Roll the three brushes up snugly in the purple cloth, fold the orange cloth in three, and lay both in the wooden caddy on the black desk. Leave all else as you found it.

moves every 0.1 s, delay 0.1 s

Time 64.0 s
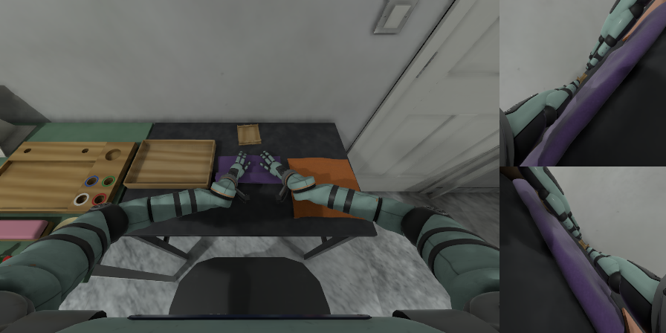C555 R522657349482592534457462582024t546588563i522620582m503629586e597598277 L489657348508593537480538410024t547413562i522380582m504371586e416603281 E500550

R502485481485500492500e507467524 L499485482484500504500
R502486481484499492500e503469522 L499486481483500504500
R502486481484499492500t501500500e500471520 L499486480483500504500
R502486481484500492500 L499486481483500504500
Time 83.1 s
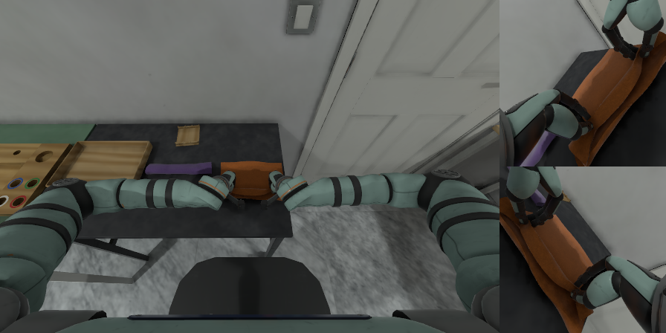C555 R521644324499600505483495598003t515530603i518546605m503546605e597583289 L483644325501600505482505402000t514466603i518451605m503454604e405589288 E500550

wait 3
Rt499504499i500496499m501497499 Lt499498499m500501500
Rt498499500i500502500m501503500 Lt499504500i500498500m500496500
Rt498493501i500510500m500510500 Lt499511502i500493501m500490501
Rt498490501i500512500m500512500 Lt499514502i500490501m500488501
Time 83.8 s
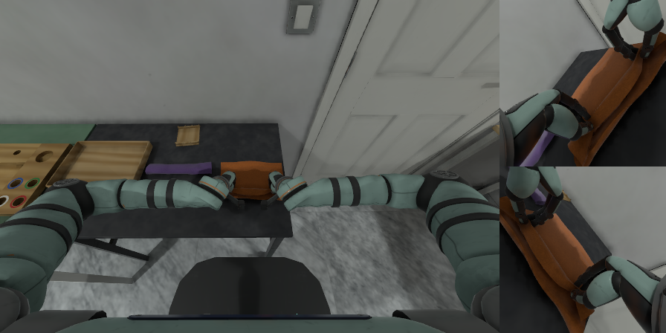C555 R521645325499600505483494598004t515530604i518546605m503547606e597584289 L483645325501600505482505402001t514466603i518451605m503453604e405589288 E500550

Rt499491501i500511500m500510500
Ri500506500m500505500 Li500496500
Rt500498500i500502500m500501500
hold
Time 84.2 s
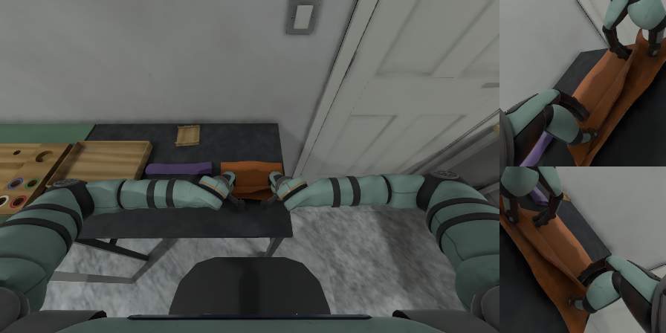C555 R521645325499600505483495598026t513520605i518558605m503559605e597584289 L483645325501600505482505402025t513479605i518442606m503442605e405589288 E500550

hold
hold
R500495500 L500495500e501496504
R500488503 L500488502e500492506
R500484510 L500484510e501490507
